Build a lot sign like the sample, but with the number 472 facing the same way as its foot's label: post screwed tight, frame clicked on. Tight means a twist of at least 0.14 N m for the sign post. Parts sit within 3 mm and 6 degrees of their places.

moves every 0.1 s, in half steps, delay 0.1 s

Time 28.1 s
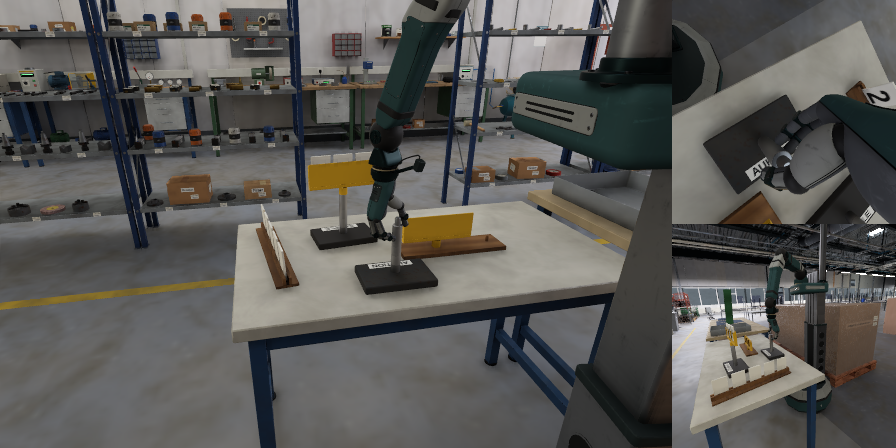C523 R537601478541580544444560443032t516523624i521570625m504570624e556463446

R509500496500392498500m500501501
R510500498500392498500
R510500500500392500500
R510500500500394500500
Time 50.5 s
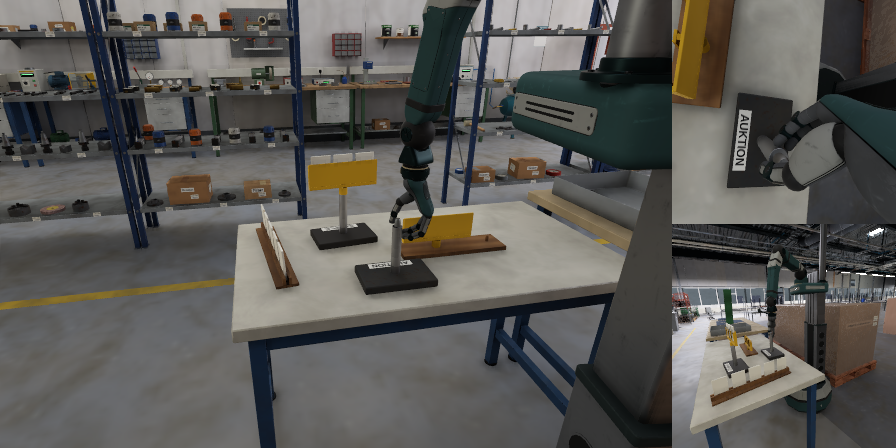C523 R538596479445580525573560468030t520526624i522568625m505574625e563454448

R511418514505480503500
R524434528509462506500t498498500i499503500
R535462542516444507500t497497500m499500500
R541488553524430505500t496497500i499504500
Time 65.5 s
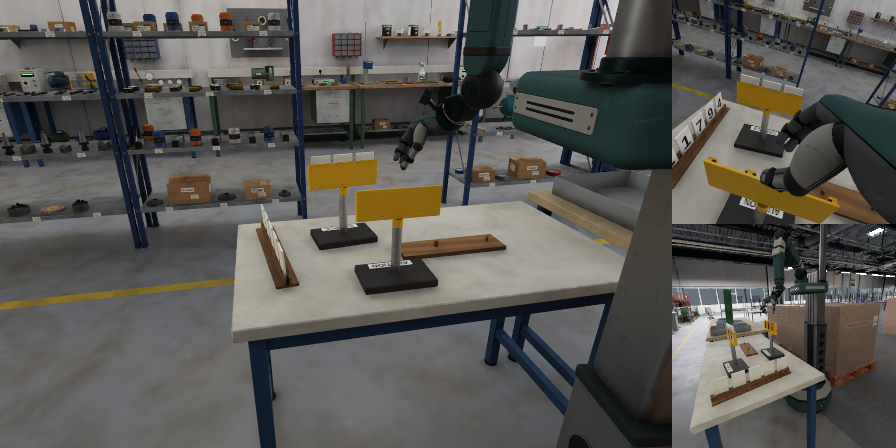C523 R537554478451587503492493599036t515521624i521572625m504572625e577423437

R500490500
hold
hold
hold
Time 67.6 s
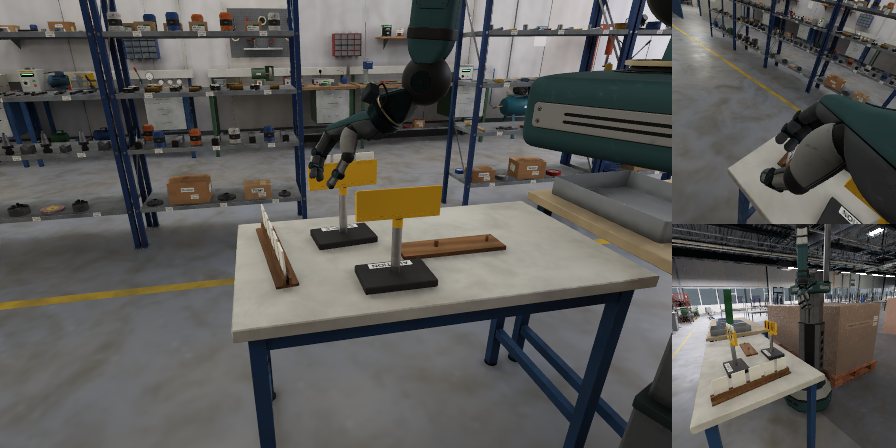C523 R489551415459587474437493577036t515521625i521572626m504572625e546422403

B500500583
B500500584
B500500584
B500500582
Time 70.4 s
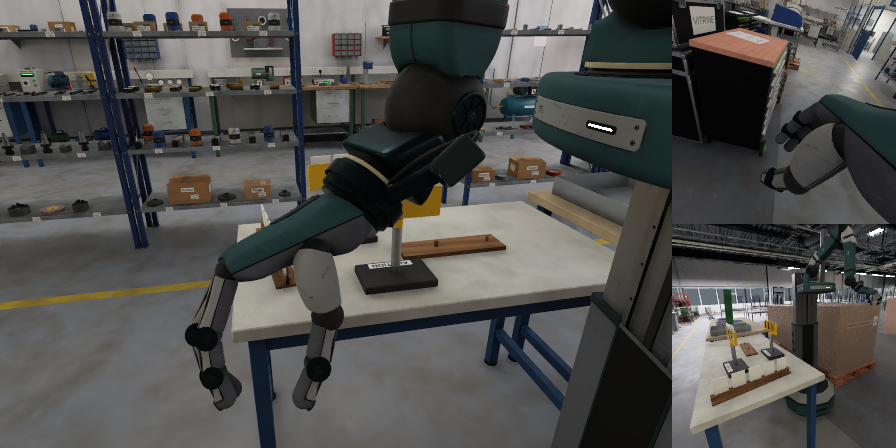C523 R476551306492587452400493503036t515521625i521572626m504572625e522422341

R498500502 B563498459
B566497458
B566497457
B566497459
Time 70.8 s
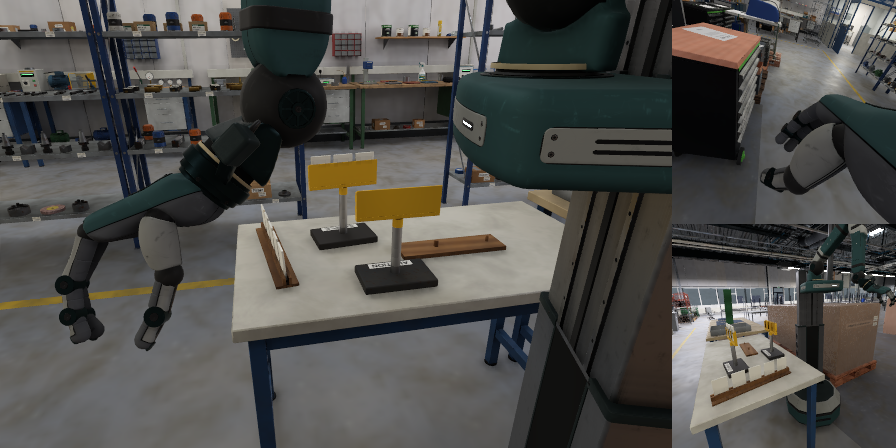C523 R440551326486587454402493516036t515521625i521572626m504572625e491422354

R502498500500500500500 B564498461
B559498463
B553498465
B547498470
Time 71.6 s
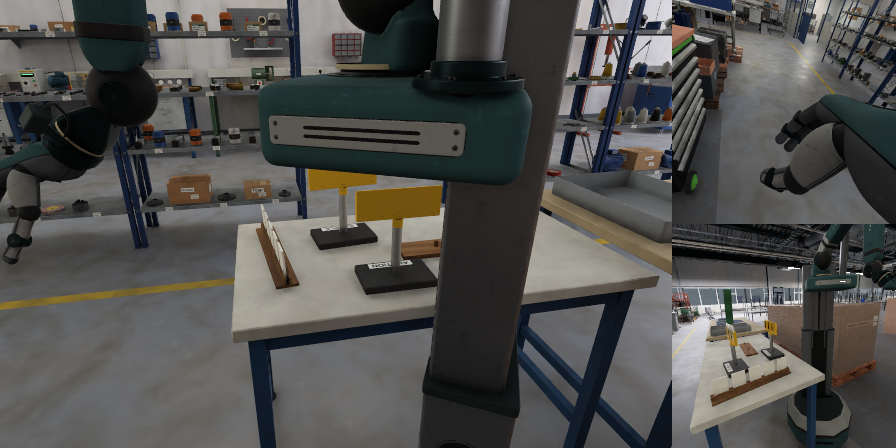C523 R396551359479587456406493533036t515521625i521572626m504572625e451422378

hold
hold
hold
R498502502
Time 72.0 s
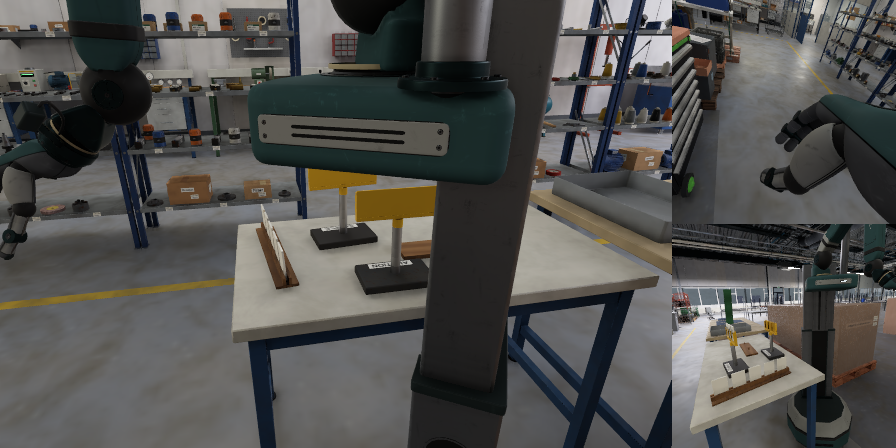C523 R396551359478587456406493533036t515521625i521572626m504572625e451422378

hold
hold
R507502523505500503500
R510506551511500506500
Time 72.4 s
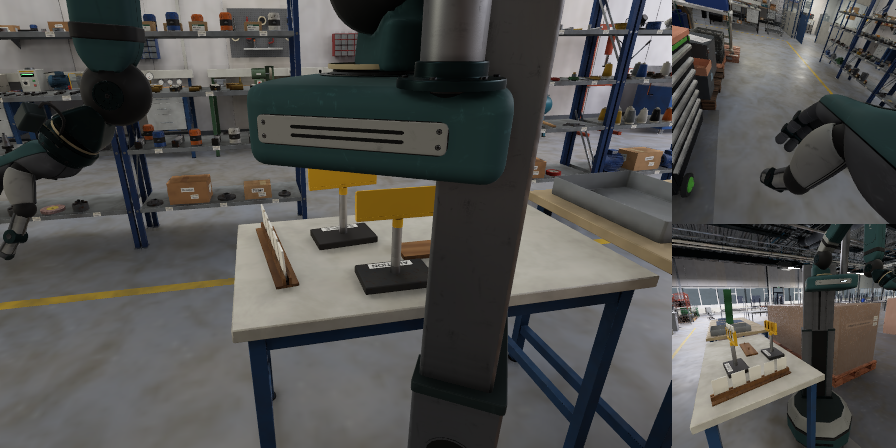C523 R396551359478588457406492533036t515521625i521572626m504572625e450422379

R516510576517502511500
R520512596522502518500
R524514607527504523500
R525516613530508527500
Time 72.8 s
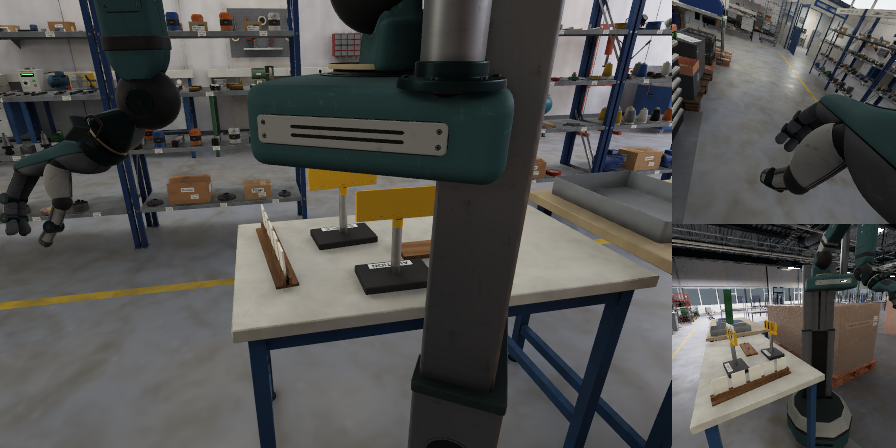C523 R399553377468590470408478532036t515521625i521572626m504572625e445427389

R526516615532510528500
R526516615536512527500
R526518615538514527500
R525518613539516523500
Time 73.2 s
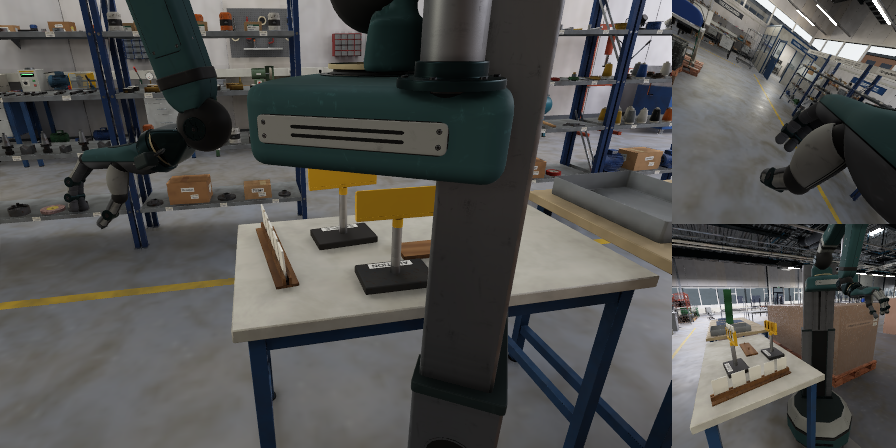C523 R405557406447585500419449529036t515521625i521572626m504572625e437441405

R524518616540518516500
R523518614541518512500
R523518614542520504500
R521516614538520496500
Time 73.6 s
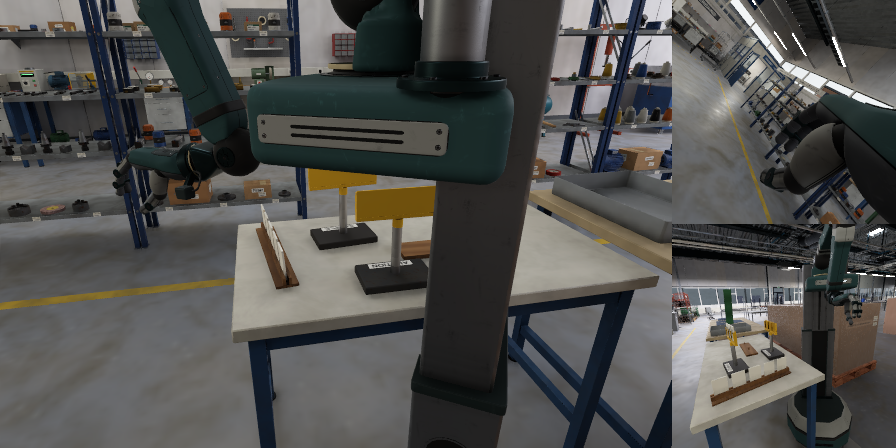C523 R410560431443575532427435521036t515521625i521572626m504572625e437454423

R521516614534520489500
R519514614531518481500
R520514616527518474500
R520514616522516467500
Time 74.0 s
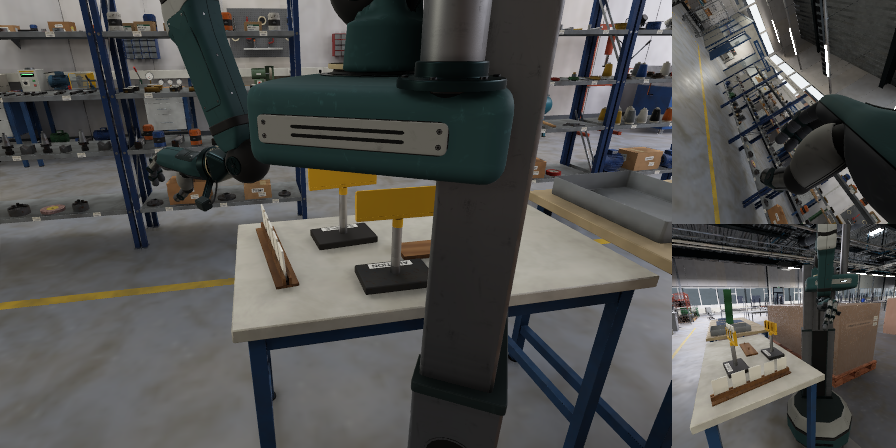C523 R414563454456571554422439517036t515521625i521572626m504572625e445455437

R518512617514514460500
R518512617509510455500
R518510617504506450500
R518510619497504447500
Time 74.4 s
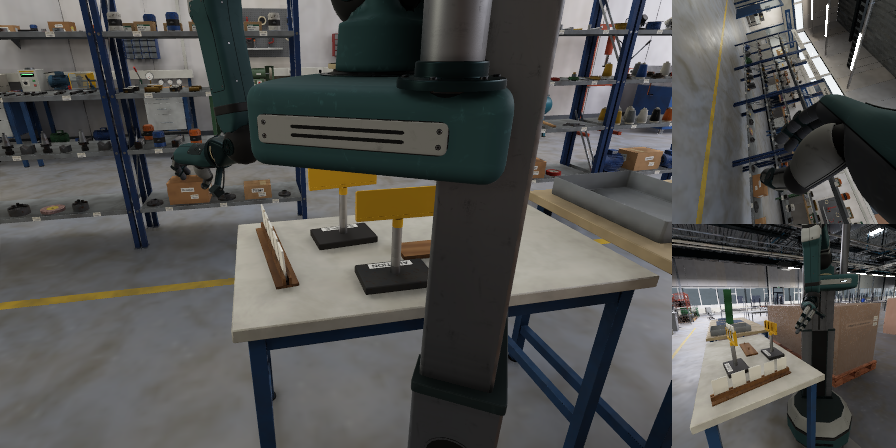C523 R419567479483574565409464518036t515521625i521572626m504572625e455446445

R516510619491500447500
R516510617485496446500
R518512619479494447500
R518512617475490448500
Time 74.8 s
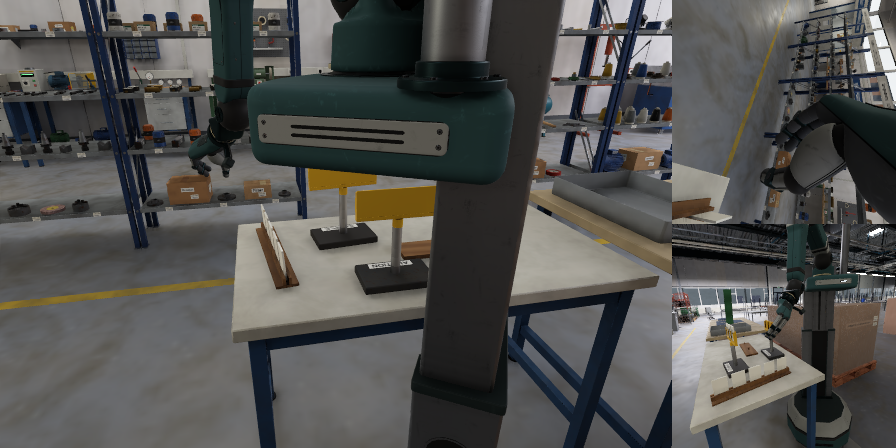C523 R423569506514579559402504518036t515521625i521572626m504572625e465442450

R518512617474486450500
R517514615475484456500
R518514611476484464500
R517510603479484469500
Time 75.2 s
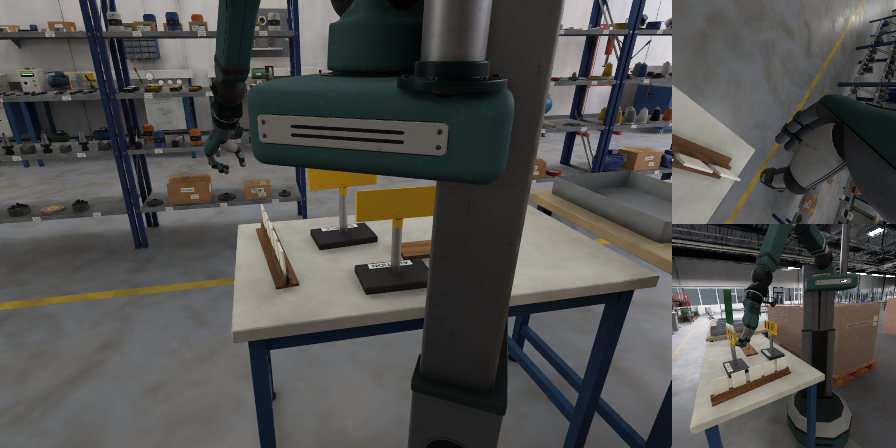C523 R429573534539580545410543501036t515521625i521572626m504572625e468456460

R514508581486486480500
R509506555491490487500
R504500530497494495500
R502498510
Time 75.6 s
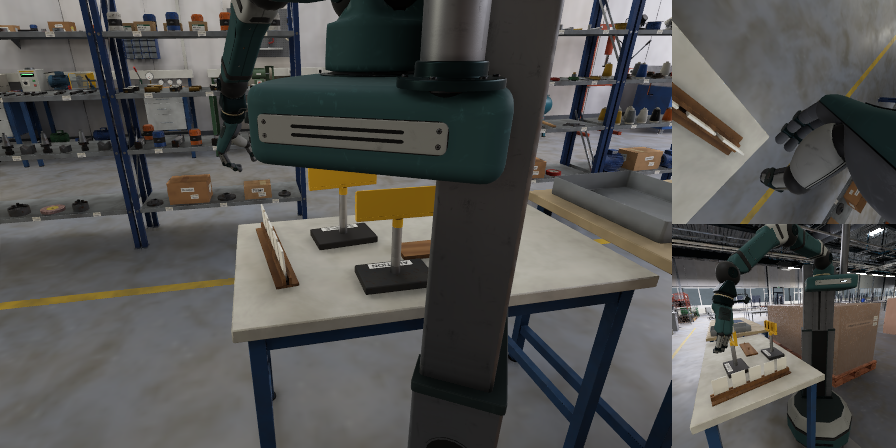C523 R432575546544579542416552490036t515521625i521572626m504572625e470472464

hold
hold
hold
hold
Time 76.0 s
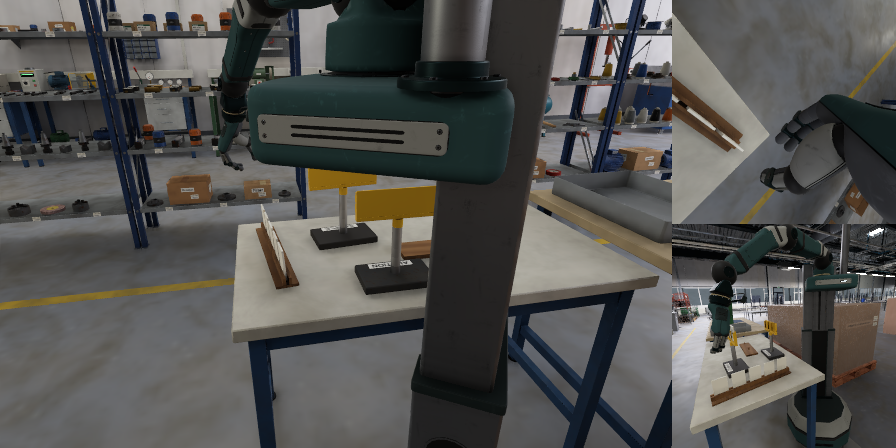C523 R432574547544579542415552490036t515521625i521572626m504572625e470472464

hold
R498500502
hold
hold
hold
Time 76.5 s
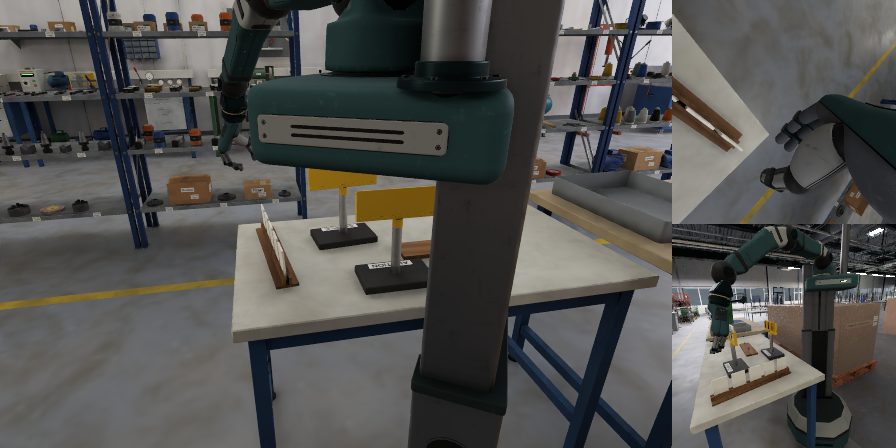C523 R432574547544579542415552490036t515521625i521572626m504572625e470473465

hold
R500508498e500506500
R500520500e498520498
R500534500e500534500
R500544500e500542500
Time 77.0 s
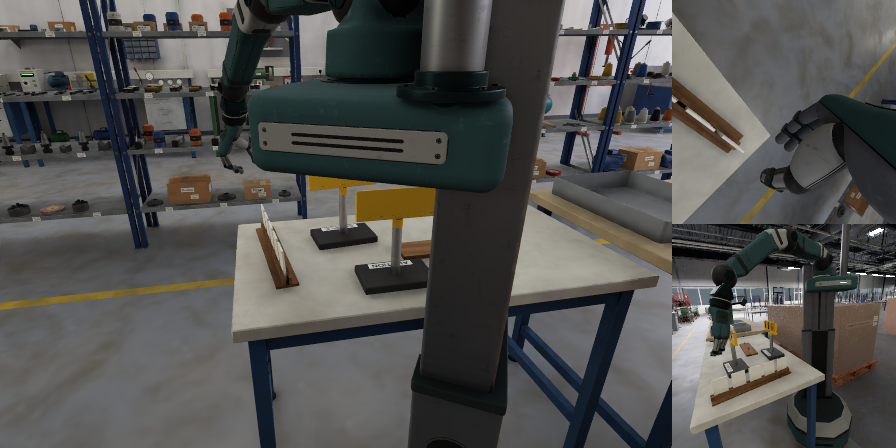C523 R432579547544579542415552490036t515521625i521572626m504572625e470477465

R500548500e500546500
R500542500e500542500
R500538500e500538500
R500534500e500534500
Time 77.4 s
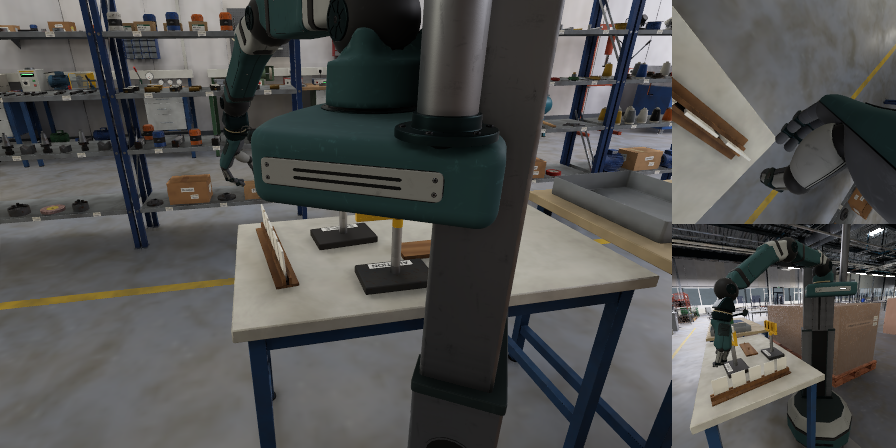C523 R432590547544579542415552490036t515521625i521572626m504572625e470486465

R500532500e502532500
R500536500e500536500
R500536500e500536498
R500536500e500536500
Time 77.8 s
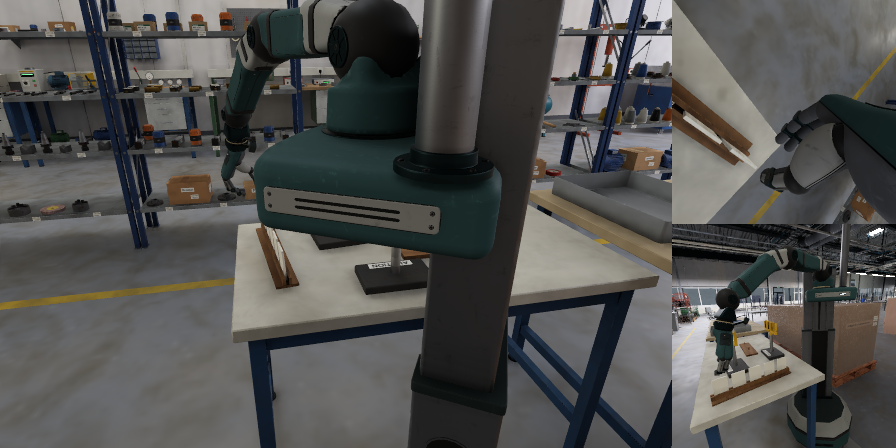C523 R431597547544579542415552490036t515521625i521572626m504572625e470494465

R500536500e500536500
R500534500e502534500
R500534500e500534500
R500532500e500532498
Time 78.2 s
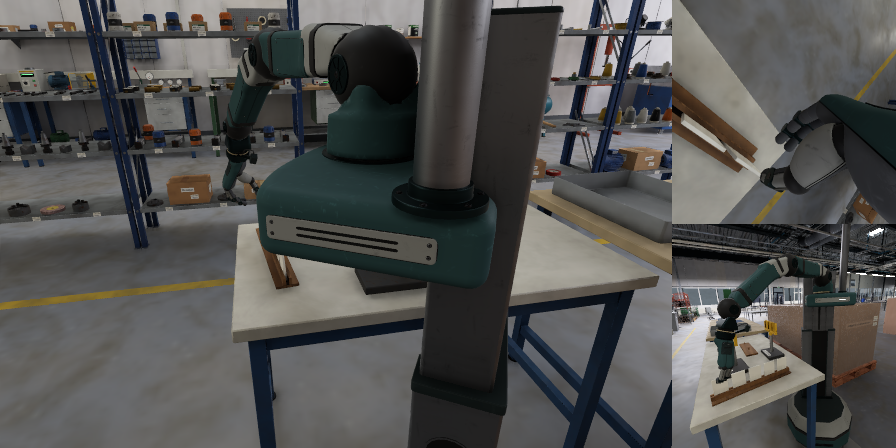C523 R432604547544579542415552490036t515521625i521572626m504572625e470502465

R500522500e500524498
R500510500
hold
hold
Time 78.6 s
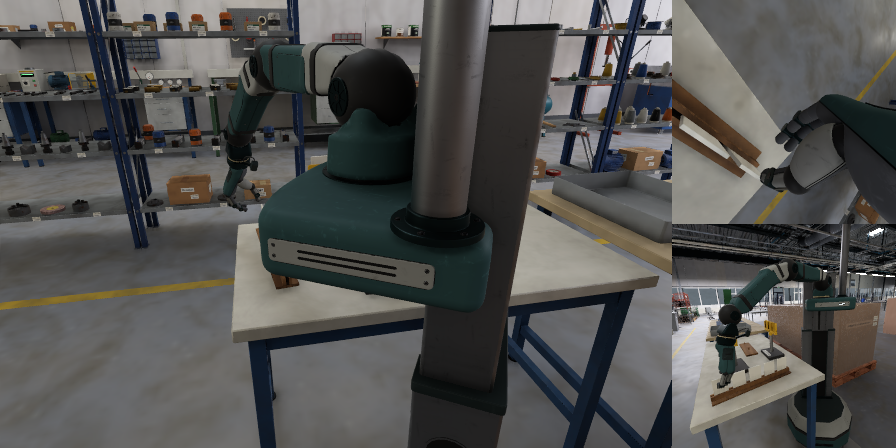C523 R431607547544579542415552490036t515521625i521572626m504572625e470505465

hold
hold
Rt500491500i500492500m500492500
Rt500486500i501489499m500488497
Ri501486497m500487495
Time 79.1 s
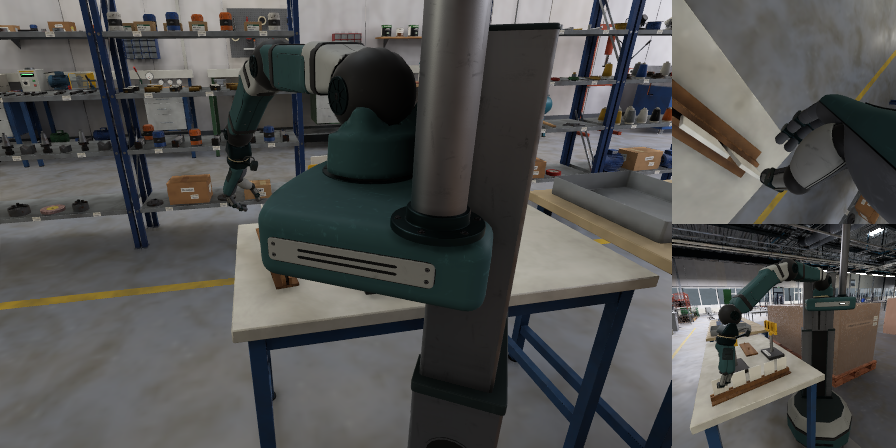C523 R432607547544579542415552490036t515518625i521569626m504569625e470505465

Ri500486496m501487494
Ri499486495m501488495
Ri499487494m501490496
Rt500499500i499487494m500490496
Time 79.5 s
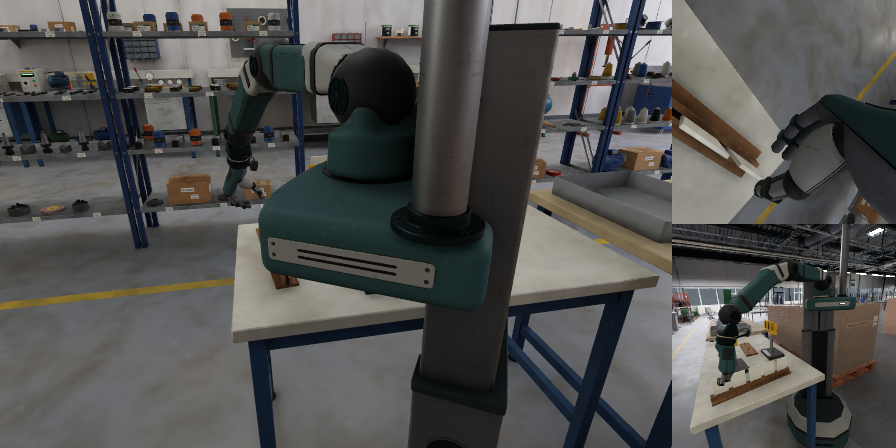C523 R431607547544579542415552490028t515507625i521549620m505551618e470505465

Ri499490494m500492496
hold
hold
hold
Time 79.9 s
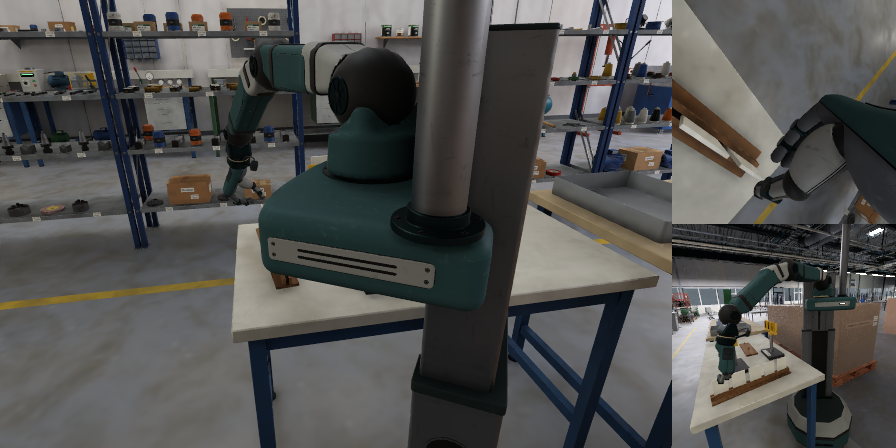C523 R431607547544579542415552490019t515507625i520539614m505543614e470505465

hold
Rt500502500i500502502m500498498
Rt500499500
Rt500499500
hold
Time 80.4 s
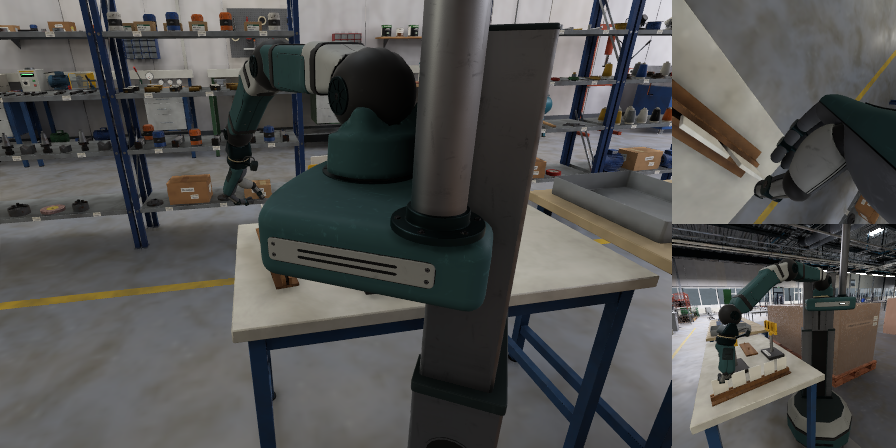C523 R431607547544579542415552490020t515506625i520541616m505541613e470505465

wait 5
R509500506t500498500
R519504514
R522512518500502500500
R520522516500502500500
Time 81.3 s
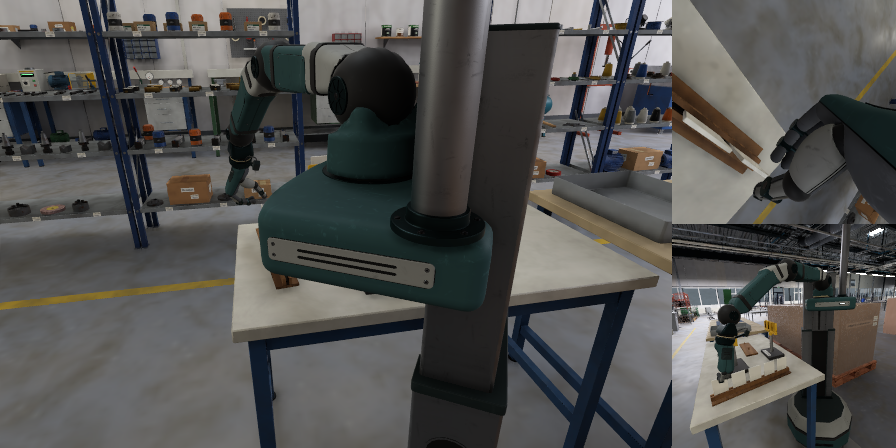C523 R435608550545579542416553491021t515505625i520541616m505541613e471508466

R512534510
R507540505
R507536503
R509522502
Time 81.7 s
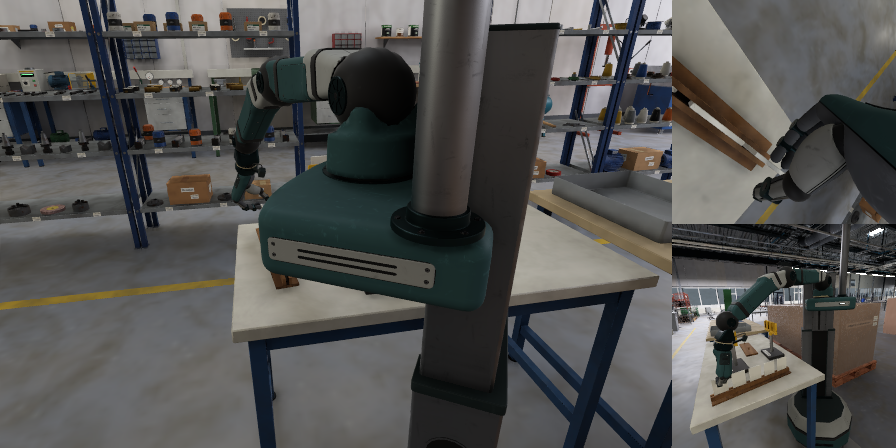C523 R437616551545579542416553491021t515505625i520541616m505541613e472516466

R508510500500500500500
R502502502
hold
hold
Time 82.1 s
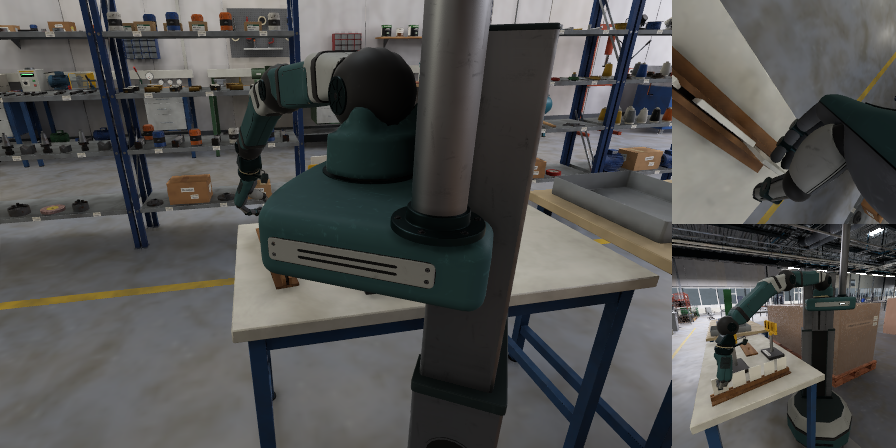C523 R438617551545579542416553491022t515505625i520541616m505541613e473517466

hold
hold
Rt498513500
Rt496510500
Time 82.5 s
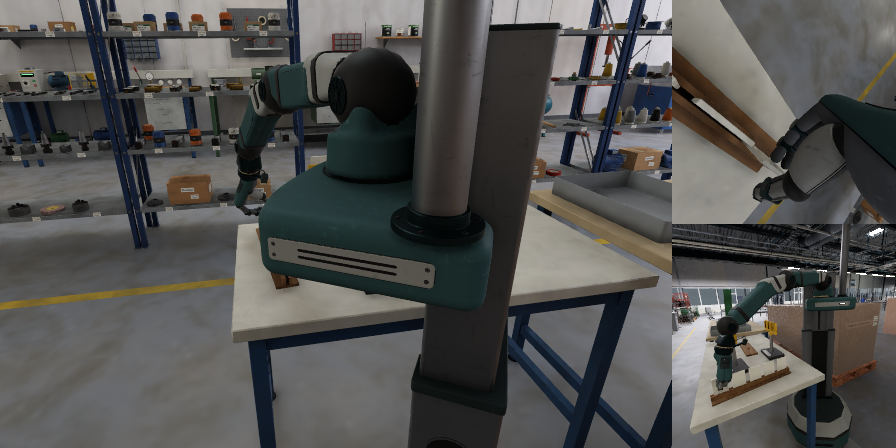C523 R438617551545579542416553491021t515505625i520541616m505541613e473517466

Rt497510500
Rt499507500
Rt500507501
Rt500506501
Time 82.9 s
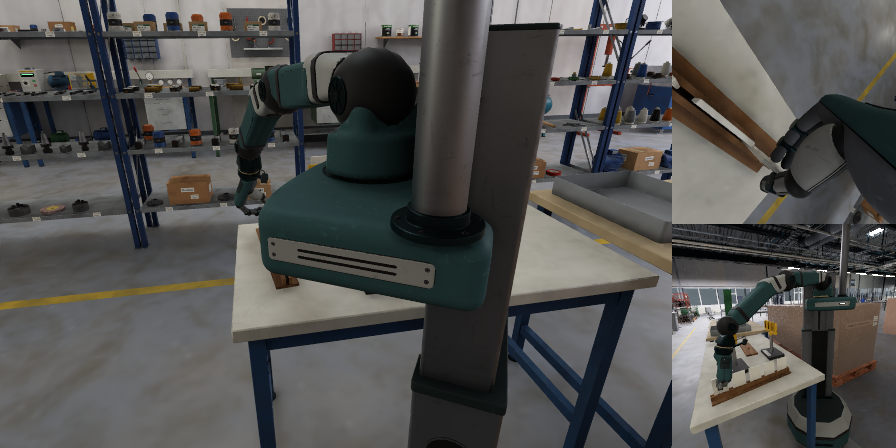C523 R438617551545579542416553491008t512518625i520541616m505541613e473517466

Rt501507500
Rt501509500
Rt502510499
Rt501509499m500500499
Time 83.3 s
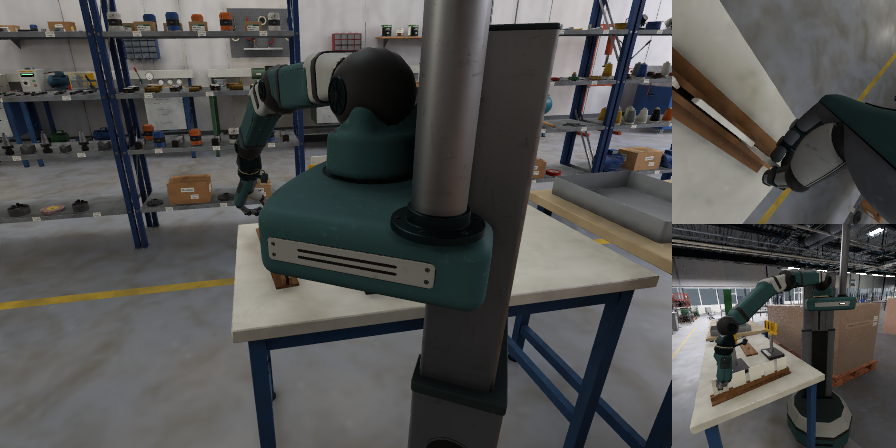C523 R438617551545579542416553491003t512523626i520541616m505542613e473517466

Rt502511499m500499498
Rt502511498i500499499m500498497
Rt502512498m500497496
R496500499t502513498i500497498m500495497
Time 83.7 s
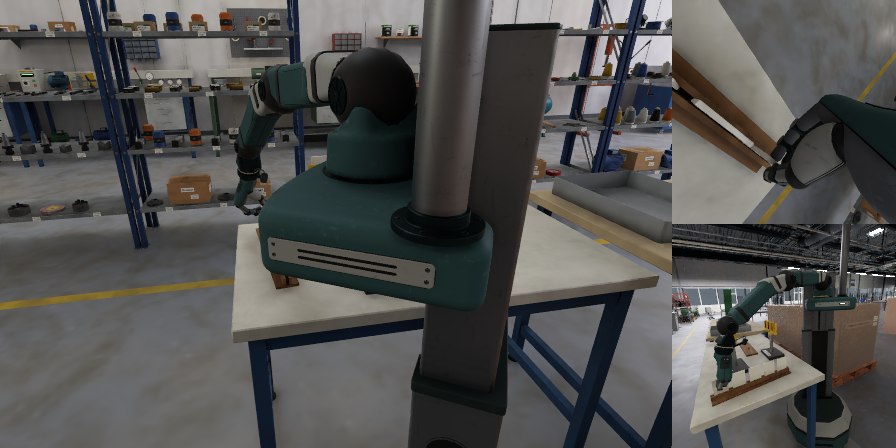C523 R437617551545579542416553491002t513526625i520543616m505543612e473517466

R491498496500498500500
R487494497
R485490495500498500500t502511498i500498499m500496498
R485486495502498500500t503513497
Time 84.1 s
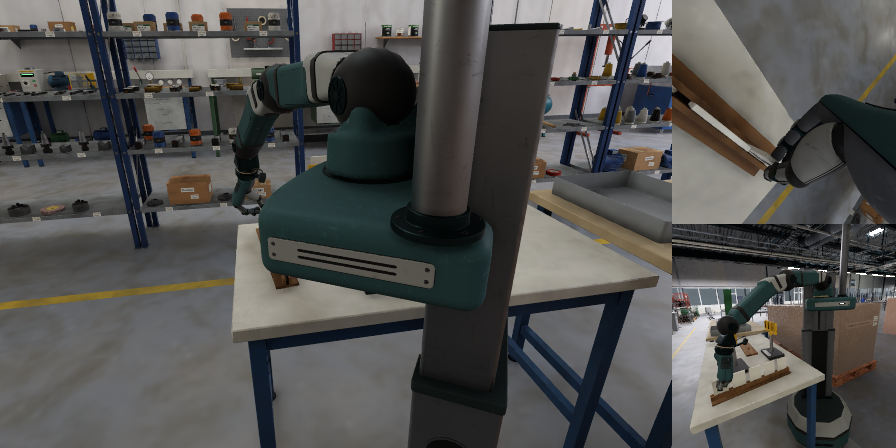C523 R435617550545579542416553490000t513527626i519542616m505543613e472516466

R487480497502498500500t503515496i500498499
R491472498i501497499
R498470498500500500500t503515496
R500478500i501496498
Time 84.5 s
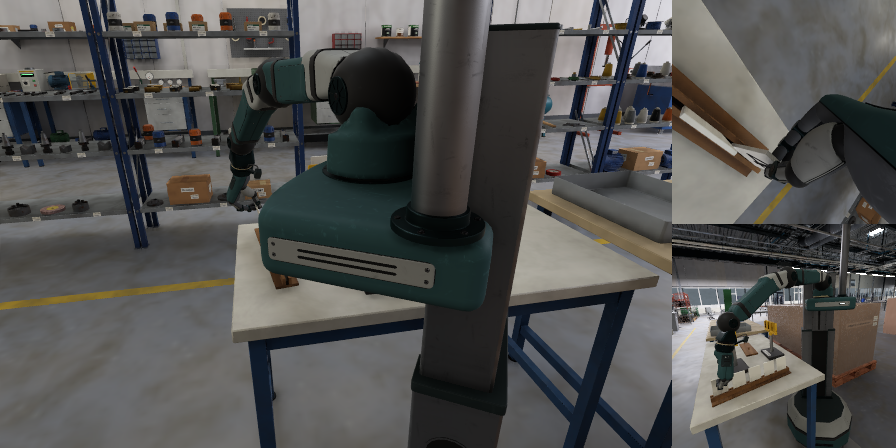C523 R433611550544579544416553489000t514529625i521542617m505543613e471511465

hold
hold
hold
hold
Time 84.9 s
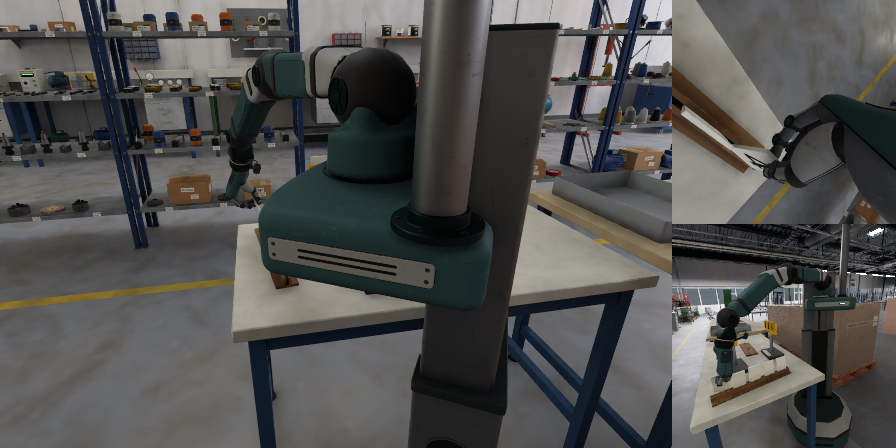C523 R433610549544579544416553489000t515528625i522542617m505543613e471510465

R502474502500502500500
R505442505498506500500
R512414508495518503500
R520396510489534504500
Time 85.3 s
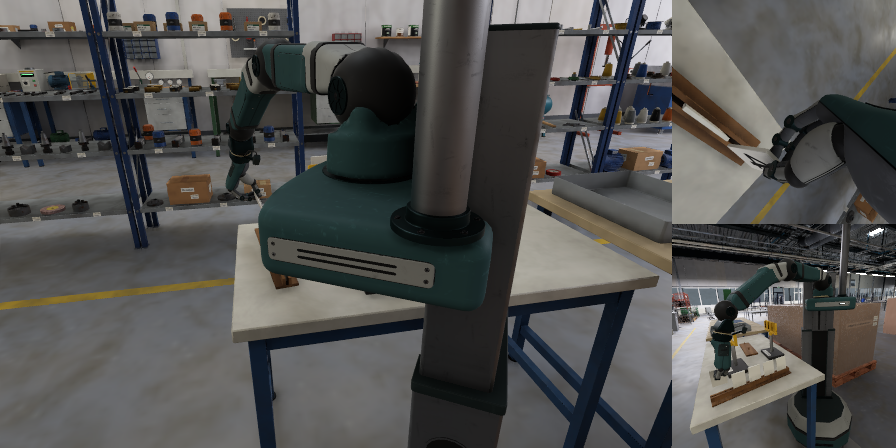C523 R435596550546581537414551496000t515528625i522542617m505543613e472502465

R533392510483554508500
R544398507479568508500
R553412497479574508500
R555428489479578506500
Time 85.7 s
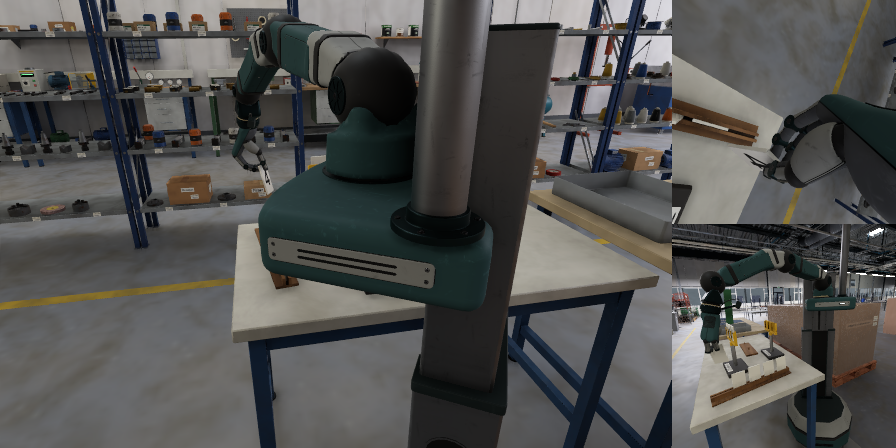C523 R443577550551586505417548527000t515528625i523542617m505543613e477492466

R557440480481578506500
R558450474480578504500
R560454465482578502500
R563460461484578501500
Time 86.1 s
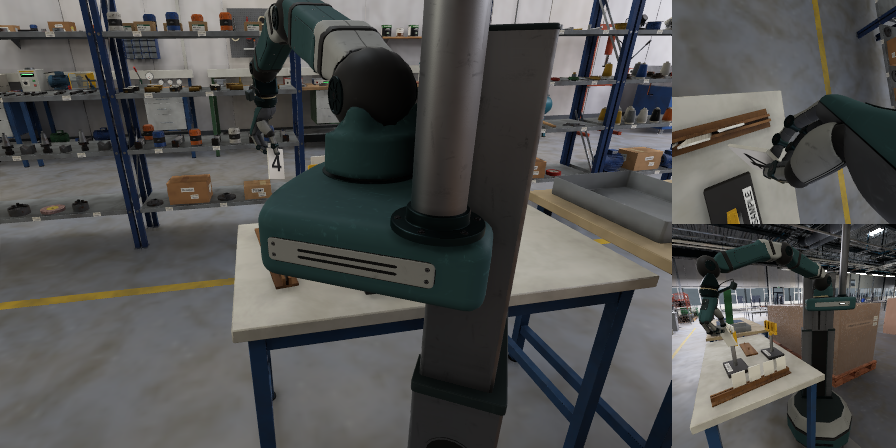C523 R455565542538585465443552564000t515528625i523543617m505543613e484481465

R565464456484578499500
R566466452483580497500
R569468447485580497500
R570472445487578495500
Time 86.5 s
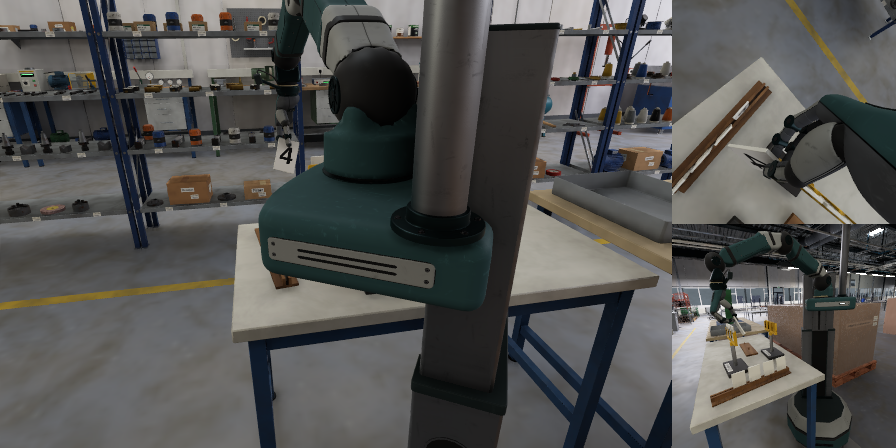C523 R470557529505579439494561579000t515528625i523543617m505543613e493466460

R572474440487578495500
R572476440486578493500
R573478440486578491500
R575480438486578491500
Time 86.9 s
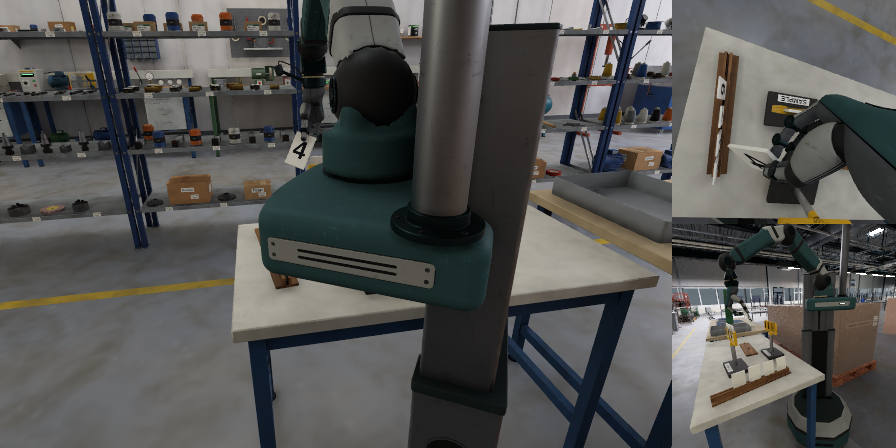C523 R485552515471574439542567561000t515528625i523543617m505543613e502453451

R577482435485578489500
R577484437485576489500
R577486437487576486500
R575486440487578486500
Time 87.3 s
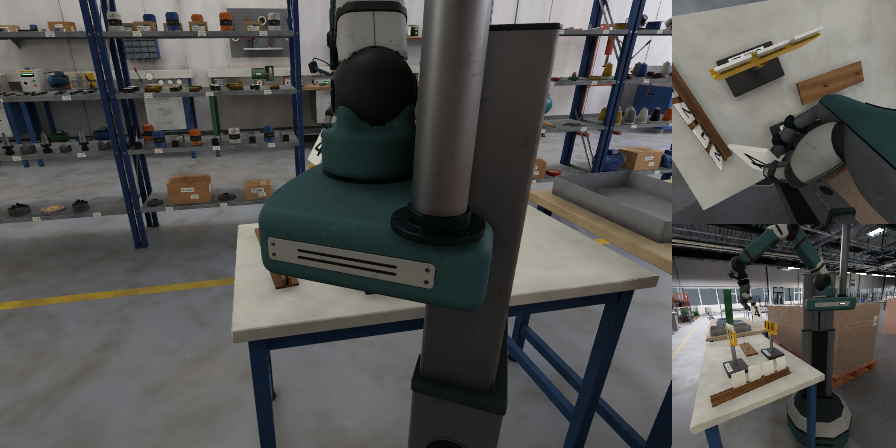C523 R500549504448572454570567525000t515528625i523543617m505543613e511444442

R574488442487576484500
R576490444485576485500
R577492446485576485500
R575494450484576483500
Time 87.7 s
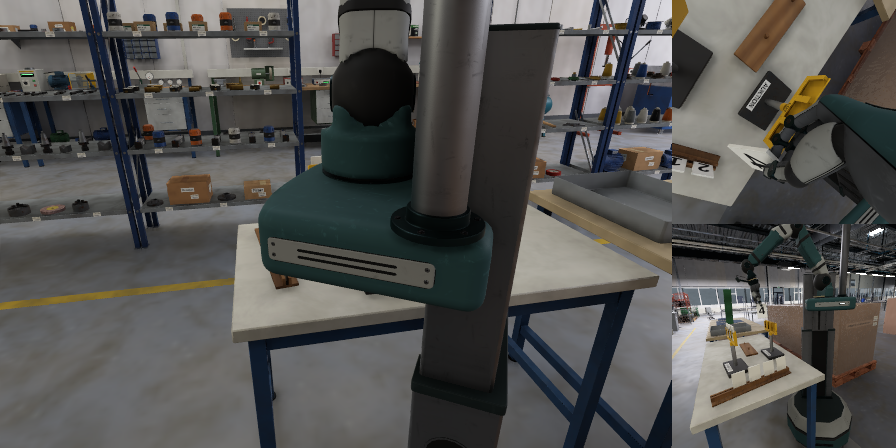C523 R518546492437575482577558474000t515528625i523543617m505543613e518438433

R574496454482576483500
R576498460482576483500
R577502468482576481500
R580506471480576482500
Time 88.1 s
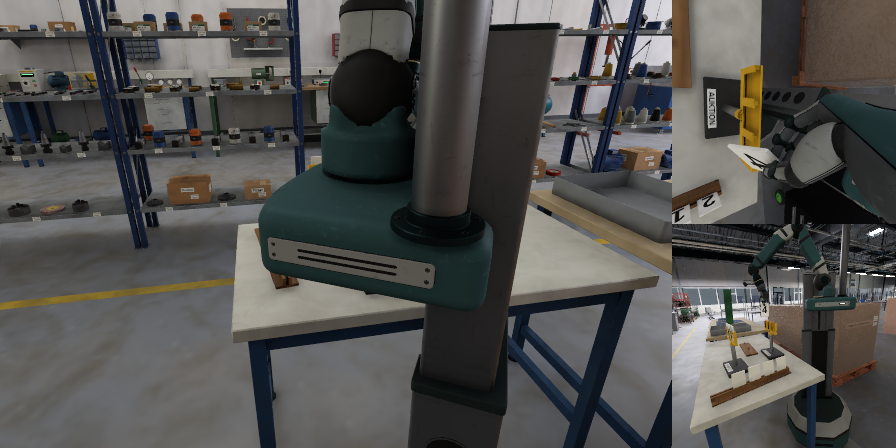C523 R539546482446584510549541423000t515528625i523543617m505543613e525437429

R578510480480570482500
R571516488480566484500
R553520497483552485500
R531520502487536488500
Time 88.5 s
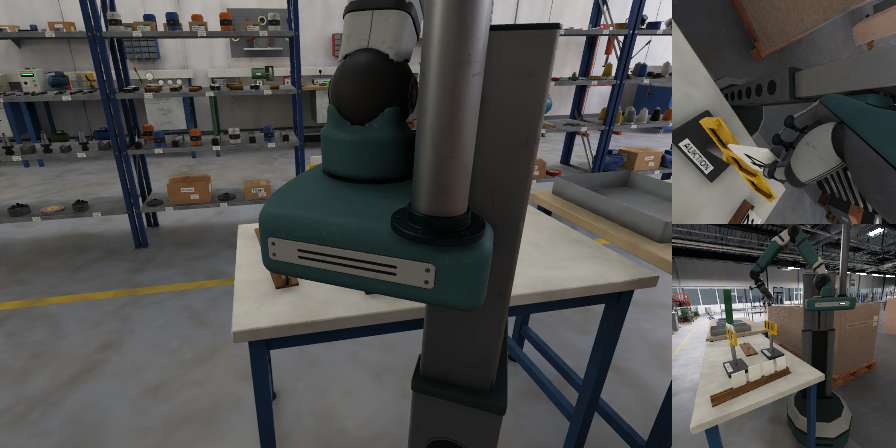C523 R553549479461590519516527405000t515528625i523543617m505543613e533441432

R513512503493520493500
R503504504497506496500
hold
hold
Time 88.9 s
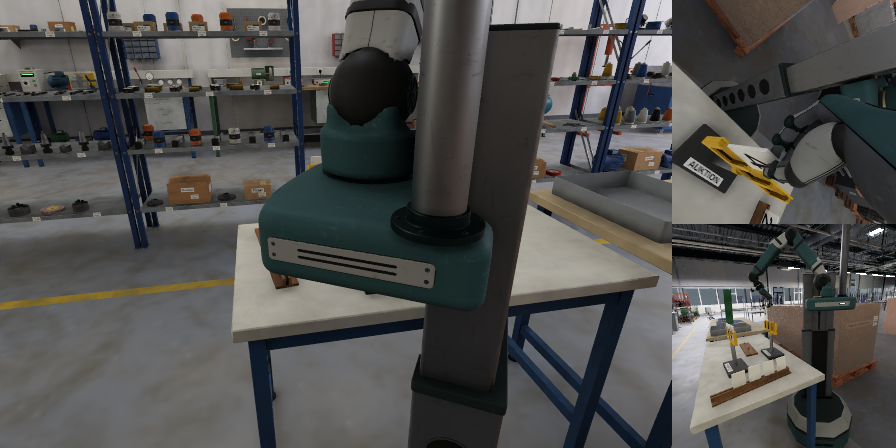C523 R555551480466592519508523403000t515528625i523543617m505543613e534442434

R498506500500498500500
R496512499
R498514498500498500500
R498514498
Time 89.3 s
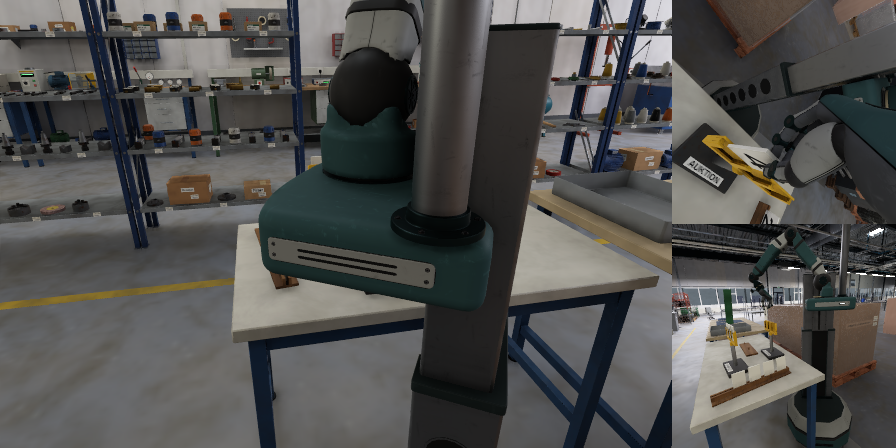C523 R554554480465592518509523403000t515528625i523543617m505543613e534443435

R500512498
R502510498
R502510498500500500500
R500510498
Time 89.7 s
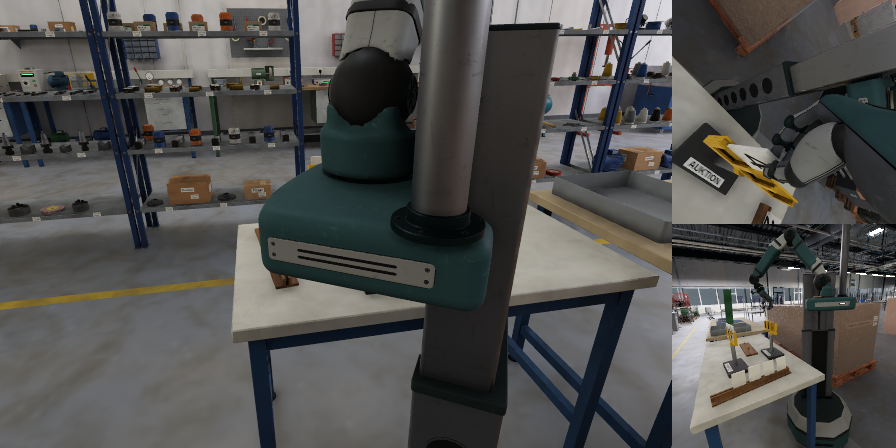C523 R554556479465592519509523403000t515528625i523543617m505543613e535444436

R500508500
R500506500
R500506500
R500506500
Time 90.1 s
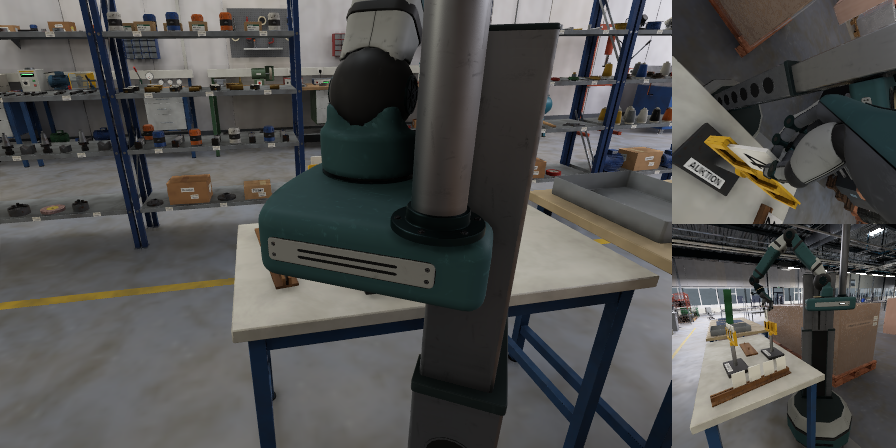C523 R554558479465592519509523403000t515528625i523542617m505543613e535444436

hold
hold
hold
R500510500
R500522500
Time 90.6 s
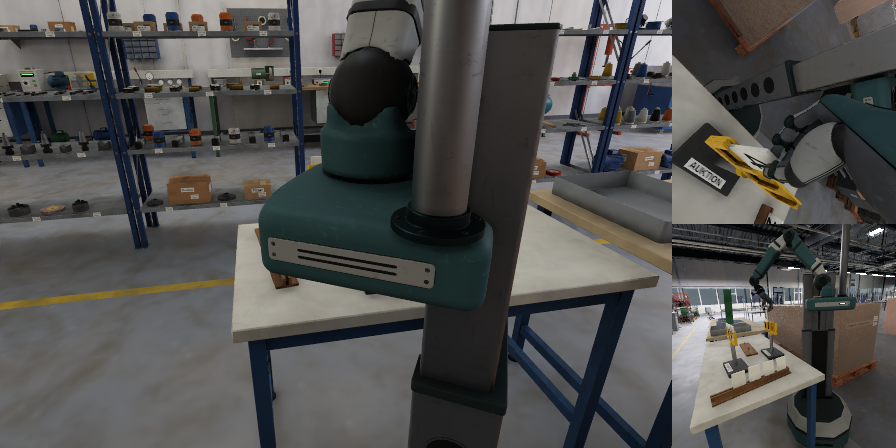C523 R554558479465592519509523403000t515528625i523542617m505543613e536445437

R500532498
R500538498
R500538500
R500536500
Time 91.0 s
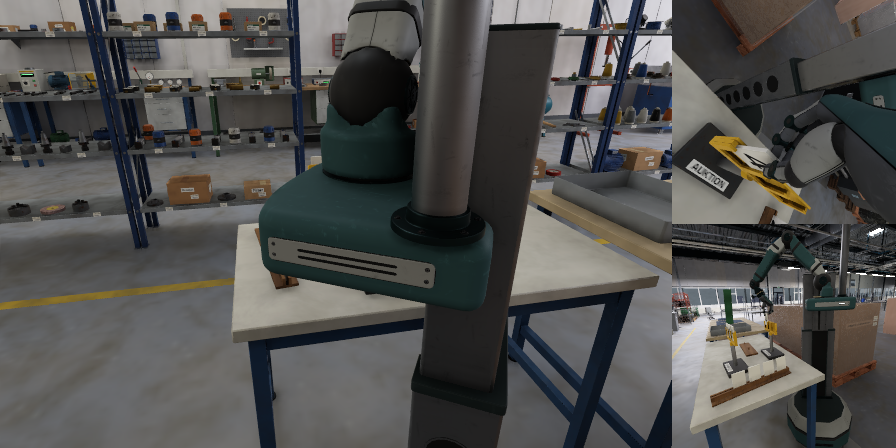C523 R554567479465592518509523403000t515528625i523542617m505543613e538448441

R500528500
R500520500
R500510498
hold
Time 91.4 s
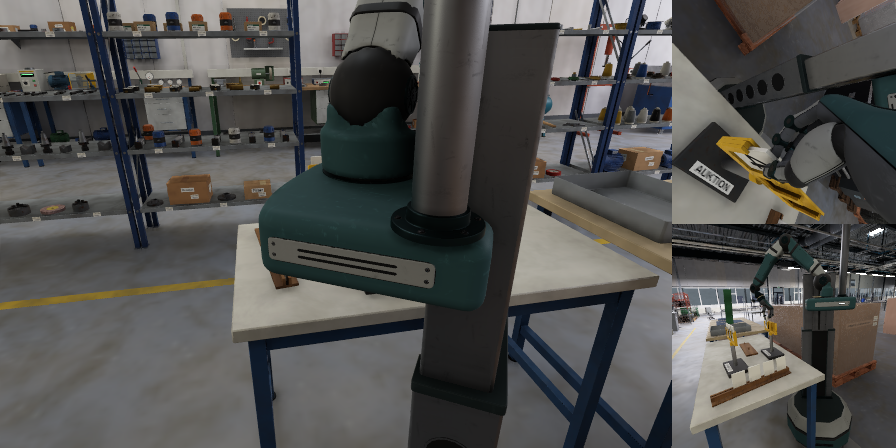C523 R554571479465592518509523403000t515528625i523542617m505543613e539450443

R500500500
hold
Rt499494500i499499499m500498499
Rt502487501m500496498
Rt505487501m500495497
